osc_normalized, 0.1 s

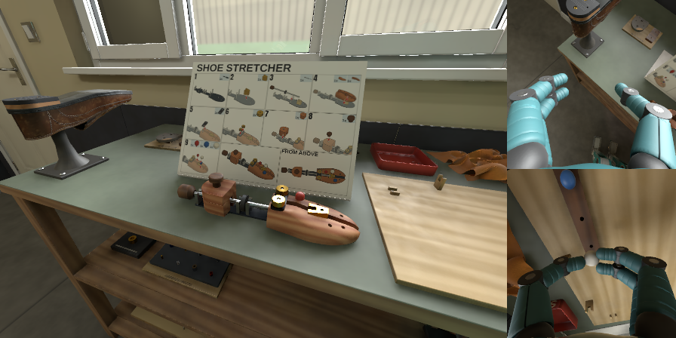R 394 -600 65, -1 1 -100, -76 65 1, 13, tips 0 -17 130, 12 14 131, -12 13 131. L 507 349 259, 60 16 -78, 26 -97 0, 69, tips 0 44 145, 12 -43 147, -12 -43 147. Base. Head -7 28. Camera 197 -11 254, 88 -11 -46, -12 -99 0

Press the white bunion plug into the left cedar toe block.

[0.000, 0.000, 0.000, 0.000, 0.000, 0.000, 1.00, 0.000, 0.000, 0.000, 0.000, 0.000, 0.000, 0.000, 0.000, 0.000, 0.000, 0.000, 0.000, 0.000, 0.000, 0.000, -0.11, 0.000, 0.000, 0.000, 0.000, 0.000, 0.000, 0.000, 0.000, 0.000, 0.000, 0.000, 0.000, 0.000, 0.000]
